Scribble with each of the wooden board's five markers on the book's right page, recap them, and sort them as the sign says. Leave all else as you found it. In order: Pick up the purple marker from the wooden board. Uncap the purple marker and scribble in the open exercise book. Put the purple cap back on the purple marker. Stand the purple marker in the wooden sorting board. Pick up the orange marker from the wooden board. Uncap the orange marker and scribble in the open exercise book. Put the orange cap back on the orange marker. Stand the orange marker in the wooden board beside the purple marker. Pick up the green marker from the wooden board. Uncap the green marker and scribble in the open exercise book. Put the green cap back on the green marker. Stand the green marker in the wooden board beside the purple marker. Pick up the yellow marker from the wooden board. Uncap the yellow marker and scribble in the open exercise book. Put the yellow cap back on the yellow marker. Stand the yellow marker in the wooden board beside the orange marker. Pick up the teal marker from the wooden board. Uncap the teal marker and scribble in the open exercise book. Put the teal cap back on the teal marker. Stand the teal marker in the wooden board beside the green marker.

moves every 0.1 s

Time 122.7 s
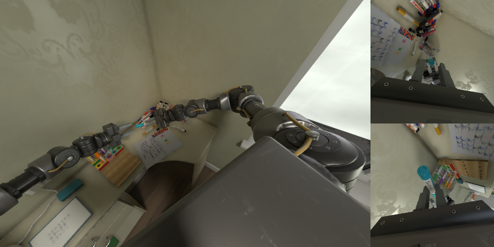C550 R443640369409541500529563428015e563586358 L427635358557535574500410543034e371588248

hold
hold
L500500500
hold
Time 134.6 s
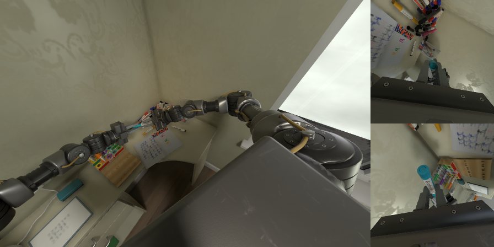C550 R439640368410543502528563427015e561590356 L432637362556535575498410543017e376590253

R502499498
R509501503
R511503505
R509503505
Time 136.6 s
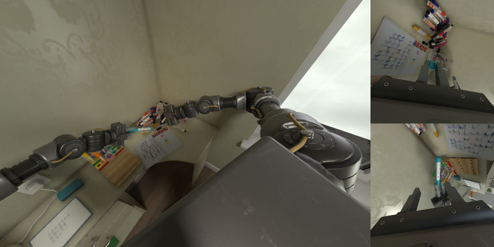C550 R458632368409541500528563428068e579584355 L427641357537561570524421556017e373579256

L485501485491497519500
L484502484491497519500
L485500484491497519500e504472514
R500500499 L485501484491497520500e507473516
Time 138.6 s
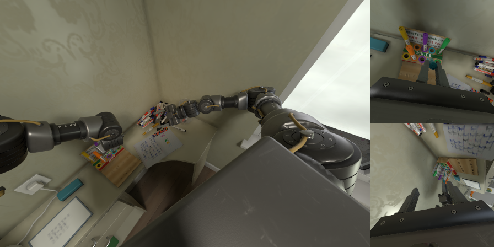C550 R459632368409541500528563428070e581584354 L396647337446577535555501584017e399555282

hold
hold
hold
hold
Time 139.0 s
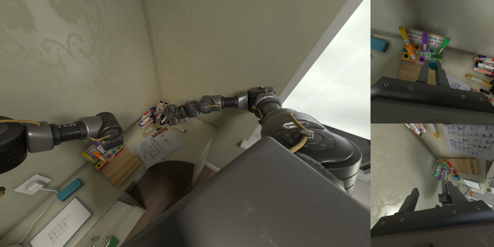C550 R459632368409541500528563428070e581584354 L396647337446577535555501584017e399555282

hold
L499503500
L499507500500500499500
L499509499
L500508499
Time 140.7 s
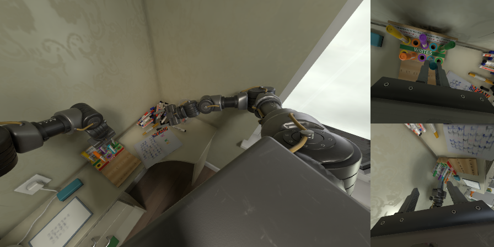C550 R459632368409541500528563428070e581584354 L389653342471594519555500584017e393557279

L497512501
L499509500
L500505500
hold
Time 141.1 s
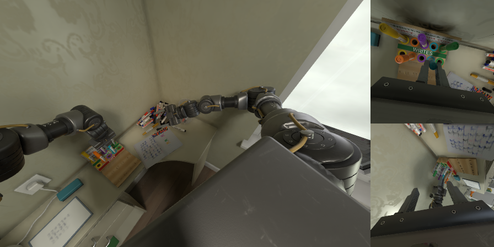C550 R459632368409541500528563428070e581584354 L388657342473595518555500584017e394560279

hold
hold
L500500500500500500510
L500500500500500500506
hold
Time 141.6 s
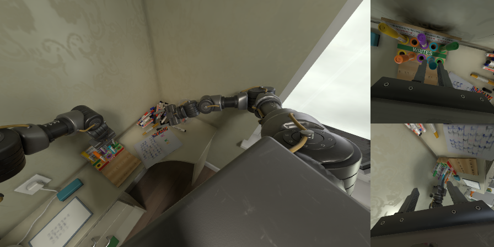C550 R459632368409541500528563428070e581584354 L388657343473594518555500584026e394560279

hold
L501497499
L502493498
L504484496
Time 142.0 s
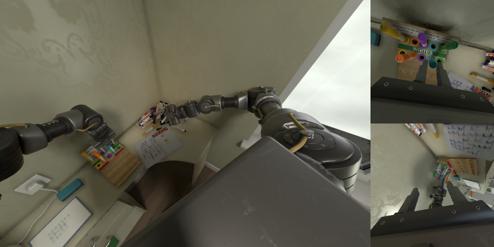C550 R459632368409541500528563428070e581584354 L389656342473594518555500584023e394560279

L507475493
L513468488
Re500500500 L520467479e489471493
L526469473500500500540
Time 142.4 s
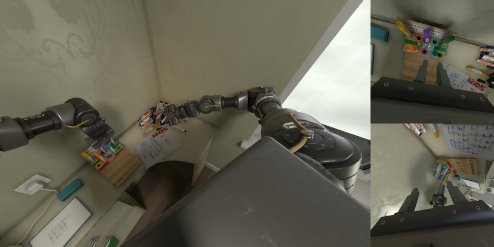C550 R459632368409541500528563428070e581584354 L395644336473594518555500584023e390551277

L526473470500500500540
L523479474499500500540
L516486481499500500539
L510493489
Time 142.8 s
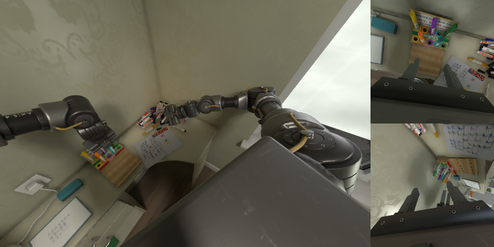C550 R459632368409541500528563428070e581584354 L403636327472594518555500584067e387544275

L504497495
hold
hold
hold
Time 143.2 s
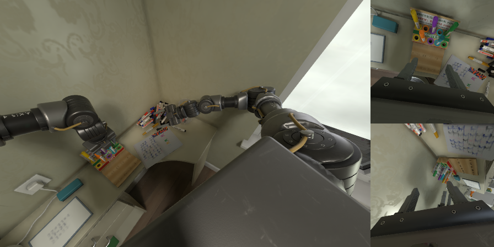C550 R459632368409541500528563428070e581584354 L403636327472594518555500584070e387543274

hold
hold
hold
hold
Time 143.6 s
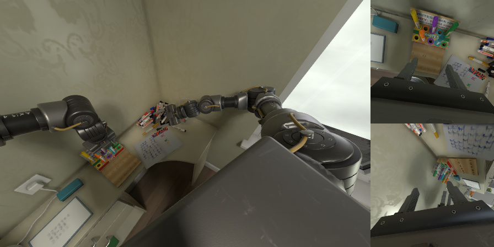C550 R459632368409541500528563428070e581584354 L403636327472594518555500584070e387543274

hold
hold
hold
hold
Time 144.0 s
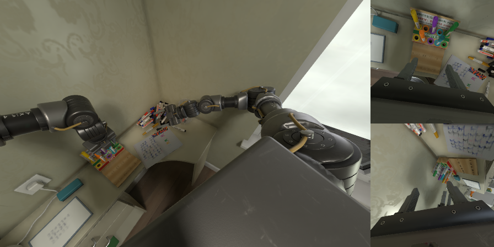C550 R459632368409541500528563428070e581584354 L403636327472594518555500584070e387543274

done
